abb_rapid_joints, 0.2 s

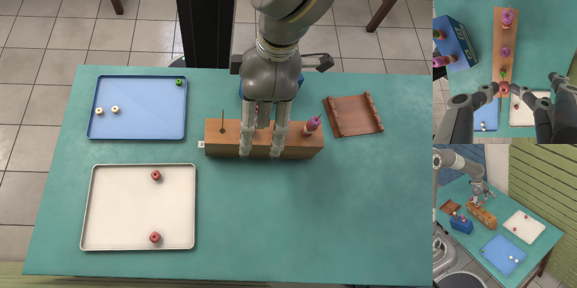R joints -34 24 -8 112 -9 49 1, 513 227 1024, 4 1 -100, 98 17 4, 18, tips 0 -23 175, 30 96 176, 0 18 177, -30 94 177. Torso joints 828. Base. Camera 797 184 1512, -36 -5 -93, -17 98 1
MoveAbsJ [-33.6,23.8,-7.7,111.8,-9.4,49.2,1.2], vmax, fine, tool0;
g_MoveTo 18.0;
Set_thumb [0.0,-23.3,175.1];
Set_index [30.3,96.4,175.9];
Set_middle [0.0,18.0,177.2];
Set_ring [-30.3,94.1,176.6];
Set_torso [827.7];
Set_base [0.0,0.0,0.0];

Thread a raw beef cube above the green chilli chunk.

MoveAbsJ [-33.2,26.4,-7.2,112.8,-7.7,44.8,2.2], vmax, fine, tool0;
g_MoveTo 3.5;
Set_thumb [0.0,-15.8,172.4];
Set_index [30.3,96.9,175.8];
Set_middle [0.0,6.8,173.1];
Set_ring [-30.3,94.0,176.6];
Set_base [0.1,0.1,0.0];
